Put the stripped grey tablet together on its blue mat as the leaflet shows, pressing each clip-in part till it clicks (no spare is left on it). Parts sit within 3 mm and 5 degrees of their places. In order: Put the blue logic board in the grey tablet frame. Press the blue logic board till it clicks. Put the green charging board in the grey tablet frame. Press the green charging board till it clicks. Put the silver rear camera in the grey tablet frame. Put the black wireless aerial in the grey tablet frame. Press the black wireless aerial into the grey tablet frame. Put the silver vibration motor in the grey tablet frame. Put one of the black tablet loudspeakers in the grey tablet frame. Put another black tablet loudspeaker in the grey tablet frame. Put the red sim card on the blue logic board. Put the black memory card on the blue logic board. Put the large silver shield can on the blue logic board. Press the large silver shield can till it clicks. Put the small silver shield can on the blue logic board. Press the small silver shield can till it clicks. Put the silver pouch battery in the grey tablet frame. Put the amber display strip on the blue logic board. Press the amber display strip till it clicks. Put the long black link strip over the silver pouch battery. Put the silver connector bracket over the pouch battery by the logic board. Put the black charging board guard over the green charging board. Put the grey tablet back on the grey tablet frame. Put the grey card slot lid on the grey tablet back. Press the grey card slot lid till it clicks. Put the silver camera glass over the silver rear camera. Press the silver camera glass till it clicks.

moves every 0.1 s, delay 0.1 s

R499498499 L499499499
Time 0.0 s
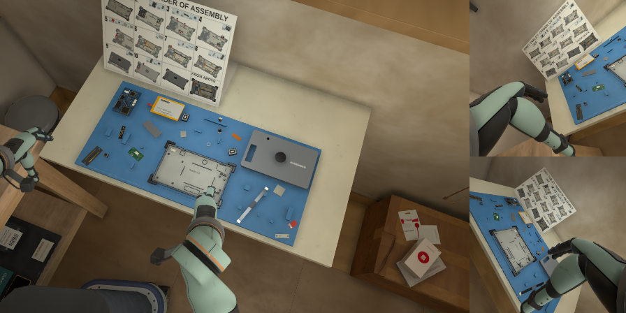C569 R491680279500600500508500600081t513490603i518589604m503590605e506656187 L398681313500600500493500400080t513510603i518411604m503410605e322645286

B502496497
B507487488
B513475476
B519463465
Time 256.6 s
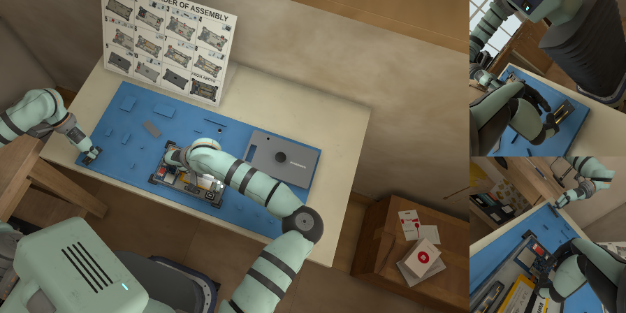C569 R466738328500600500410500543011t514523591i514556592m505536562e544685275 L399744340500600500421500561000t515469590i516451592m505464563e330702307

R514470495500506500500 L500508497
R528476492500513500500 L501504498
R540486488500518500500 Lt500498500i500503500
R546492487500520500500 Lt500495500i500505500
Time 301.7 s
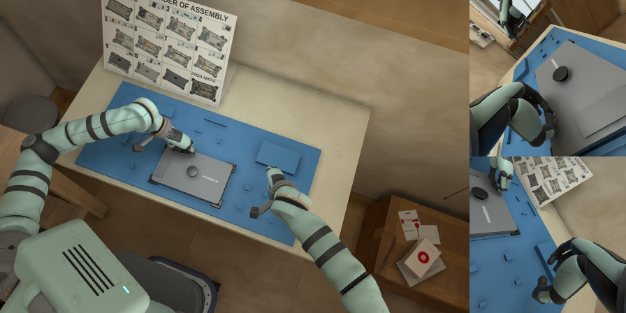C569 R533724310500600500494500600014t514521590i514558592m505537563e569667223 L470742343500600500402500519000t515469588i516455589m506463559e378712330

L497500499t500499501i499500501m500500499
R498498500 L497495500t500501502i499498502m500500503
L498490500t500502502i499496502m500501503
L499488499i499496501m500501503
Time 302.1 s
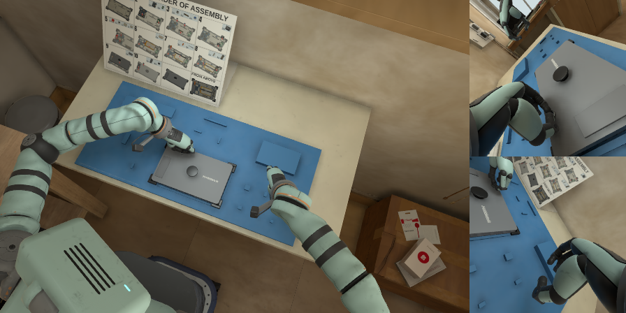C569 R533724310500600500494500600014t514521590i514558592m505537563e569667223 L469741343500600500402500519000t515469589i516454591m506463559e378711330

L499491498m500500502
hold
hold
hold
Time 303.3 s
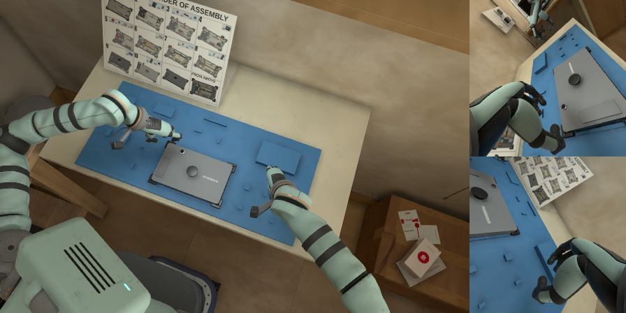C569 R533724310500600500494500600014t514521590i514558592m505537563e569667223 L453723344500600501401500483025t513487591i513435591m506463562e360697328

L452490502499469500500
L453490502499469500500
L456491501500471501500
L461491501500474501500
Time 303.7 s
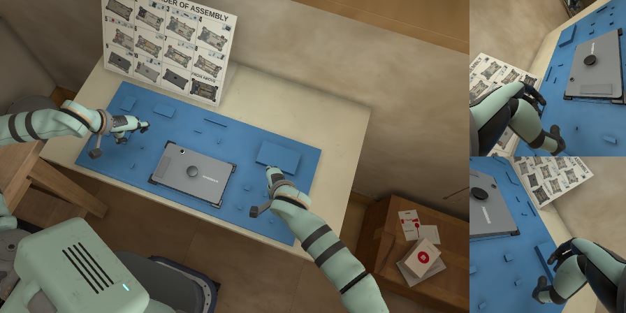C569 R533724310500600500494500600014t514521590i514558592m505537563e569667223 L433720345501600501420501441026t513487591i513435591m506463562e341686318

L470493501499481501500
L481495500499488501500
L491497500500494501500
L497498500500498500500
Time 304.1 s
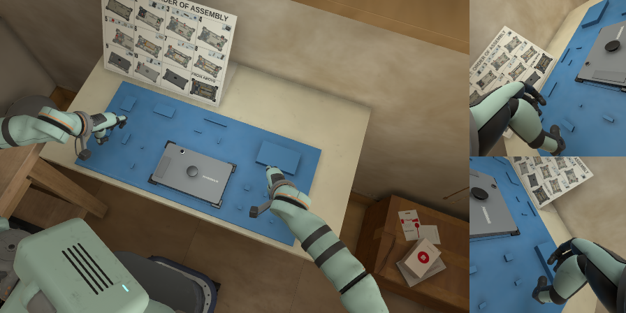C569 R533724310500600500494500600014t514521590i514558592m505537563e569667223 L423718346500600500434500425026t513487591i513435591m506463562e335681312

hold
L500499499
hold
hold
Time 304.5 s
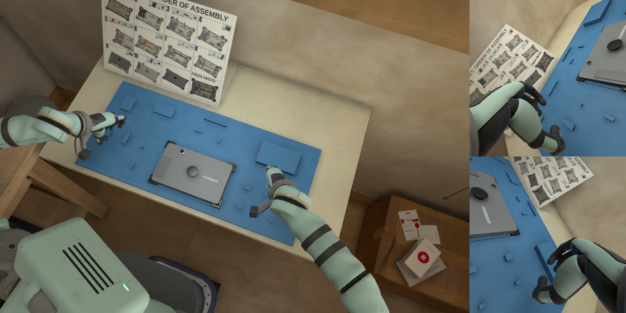C569 R533724310500600500494500600014t514521590i514558592m505537563e569667223 L423718346500600500434500425026t513487591i513435591m506463562e335681312

hold
hold
hold
hold
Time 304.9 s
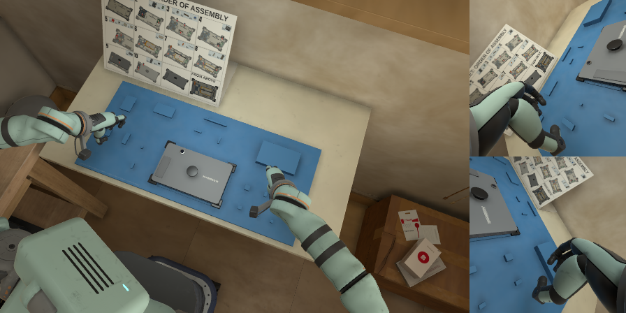C569 R533724310500600500494500600014t514521590i514558592m505537563e569667223 L423718346500600500434500425026t513487591i513435591m506463562e335681312

done
